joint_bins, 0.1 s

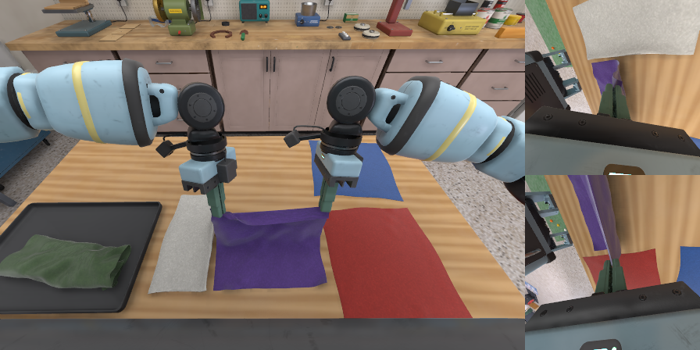R joints 105 34 -80 104 108 -102 -17, 403 -132 998, -37 5 -93, 93 0 -37, 3. L joints 123 28 -104 102 120 -84 137, 395 92 992, -37 -4 -93, 86 -38 -33, 3. Torso joints 446. Base. Head 0 49. Camera 169 0 1357, 66 0 -75, 0 -100 0

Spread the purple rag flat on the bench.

126 125 127 119 127 127 122 13 125 125 127 120 128 127 126 13 128 128 128 128 128 128
